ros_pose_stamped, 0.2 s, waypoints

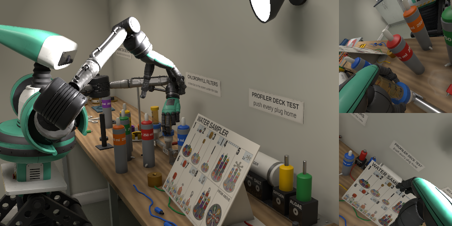R 354 -297 386, 0 0 -100, 100 0 0, 96, tips 15 -12 123, 21 106 124, 4 106 125, -13 107 122, -28 104 102. L 561 138 130, 2 -1 -100, 59 81 0, 42, tips 15 -18 124, 24 -76 125, 6 -75 125, -10 -43 56, -22 -42 50. Base. Camera -133 -1467 623, 39 89 -23, 91 -41 -4
right_pose: {position: {x: 0.3540, y: -0.2974, z: 0.3863}, orientation: {x: -0.707, y: -0.707, z: 0.000, w: 0.000}}
right_gripper: {position: 0.0960}
right_thumb: {thumb_x: 0.0149, thumb_y: -0.0120, thumb_z: 0.1231}
right_index: {index_x: 0.0211, index_y: 0.1056, index_z: 0.1242}
right_middle: {middle_x: 0.0039, middle_y: 0.1063, middle_z: 0.1253}
right_ring: {ring_x: -0.0125, ring_y: 0.1067, ring_z: 0.1216}
right_little: {little_x: -0.0282, little_y: 0.1044, little_z: 0.1022}
left_pose: {position: {x: 0.5611, y: 0.1381, z: 0.1303}, orientation: {x: 0.310, y: 0.951, z: -0.002, w: 0.011}}
left_gripper: {position: 0.0424}
left_thumb: {thumb_x: 0.0155, thumb_y: -0.0183, thumb_z: 0.1241}
left_index: {index_x: 0.0238, index_y: -0.0765, index_z: 0.1253}
left_middle: {middle_x: 0.0055, middle_y: -0.0749, middle_z: 0.1254}
left_ring: {ring_x: -0.0100, ring_y: -0.0427, ring_z: 0.0559}
left_little: {little_x: -0.0218, little_y: -0.0416, little_z: 0.0505}
base: {forward: 0.0000, left: 0.0000, turn_left: 0.000}

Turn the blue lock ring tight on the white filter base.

right_pose: {position: {x: 0.3542, y: -0.2966, z: 0.3865}, orientation: {x: -0.707, y: -0.707, z: 0.000, w: 0.000}}
left_pose: {position: {x: 0.5602, y: 0.1375, z: 0.1309}, orientation: {x: 0.356, y: 0.934, z: -0.003, w: 0.004}}
left_gripper: {position: 0.0274}
left_thumb: {thumb_x: 0.0148, thumb_y: -0.0389, thumb_z: 0.1197}
left_index: {index_x: 0.0229, index_y: -0.0644, index_z: 0.1234}
left_middle: {middle_x: 0.0058, middle_y: -0.0634, middle_z: 0.1217}
left_ring: {ring_x: -0.0103, ring_y: -0.0421, ring_z: 0.0563}
left_little: {little_x: -0.0214, little_y: -0.0417, little_z: 0.0504}
base: {forward: 0.0000, left: -0.0001, turn_left: 0.000}
